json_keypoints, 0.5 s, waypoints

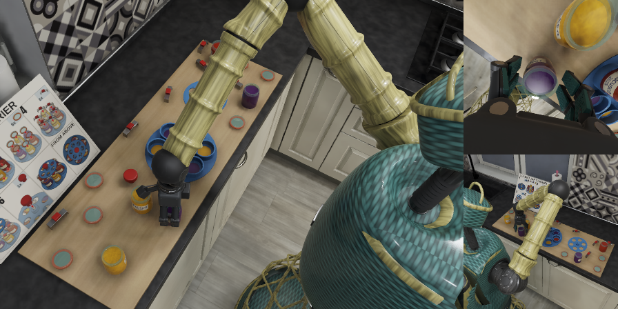R 548 152 983, 0 0 -100, 52 -86 0, 76. Base. Camera 234 544 2036, 22 -51 -83, -84 -54 11
{"arm": {"points": [547.7, 152.1, 1103.4, 523.3, 193.2, 983.3, 572.9, 110.6, 983.6]}, "base": [0.0, 0.0, 0.000]}

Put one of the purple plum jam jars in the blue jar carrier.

{"arm": {"points": [547.4, 152.8, 1102.0, 533.4, 176.7, 981.9, 562.4, 128.4, 982.2]}}
